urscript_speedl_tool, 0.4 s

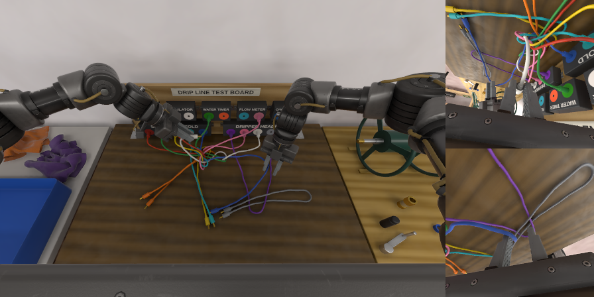R 173 610 344, -16 94 -30, 87 -1 -50, 28. L -114 507 417, 61 79 7, -12 0 99, 14. Base. Head 0 54. Camera 725, 0 81 58, 100 0 0

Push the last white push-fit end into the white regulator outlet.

speedl(in_tool([0.000, 0.000, 0.000, 0.00, 0.00, 0.00]), a=5) # right
rq_move(190) # right
speedl(in_tool([0.008, 0.042, -0.003, -0.46, -0.01, -0.57]), a=5) # left
rq_move(255) # left
set_base([0.000, 0.000, 0.000])
set_head([0.00, 0.00])
